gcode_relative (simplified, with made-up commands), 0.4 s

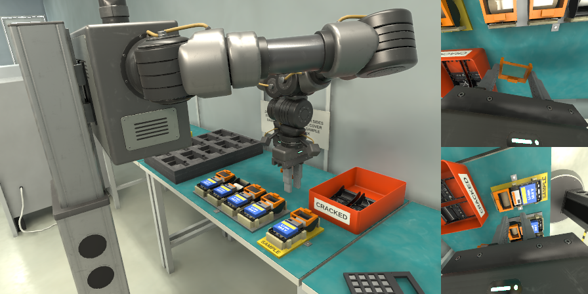R 400 -205 148, 0 1 -100, -99 -11 0, 25. L 520 -58 113, 12 -2 -99, 19 98 0, 61. Base. Camera -121 -793 553, 44 83 -34, 87 -49 -8

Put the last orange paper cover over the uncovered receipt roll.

T1 G91 G1 X-0.2 Y-1.9 Z0.0 A-0.5 B-0.2 C0.5 S25.0
T2 G91 G1 X-7.6 Y-8.6 Z0.8 A0.0 B0.2 C-1.0 S50.0
